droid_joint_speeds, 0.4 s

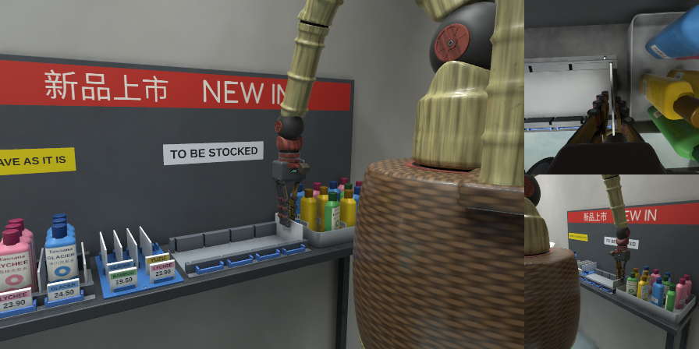R joints 24 25 47 87 0 22 1, 504 -207 69, 0 0 -100, -42 -91 0, 12. Torso joints 417. Base. Camera -35 662 368, 58 -80 -16, -81 -59 0

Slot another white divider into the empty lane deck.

[0.00, -0.02, -0.01, 0.01, 0.00, 0.01, 0.00, 0.86, 0.000, 0.000, 0.000, 0.000]
